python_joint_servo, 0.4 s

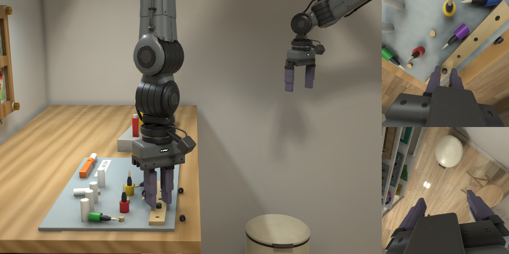R joints -58 12 -4 122 -8 -63 29, 80 -250 140, 0 0 -100, -17 -99 0, 94. L joints -34 68 -61 67 7 4 60, -77 600 38, 0 0 -100, -34 -94 0, 24. Torso joints 697. Base. Camera -761 1309 437, 63 -74 -25, -76 -65 0
right.servo_j([-1.005, 0.211, -0.062, 2.133, -0.140, -1.108, 0.509])
right.gripper.move(0.094)
left.servo_j([-0.588, 1.179, -1.071, 1.169, 0.119, 0.073, 1.050])
left.gripper.move(0.024)
torso.move(0.697)
base.move(0.000, 0.000, 0.000)

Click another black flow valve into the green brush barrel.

left.servo_j([-0.573, 1.154, -1.071, 1.135, 0.107, 0.081, 1.039])
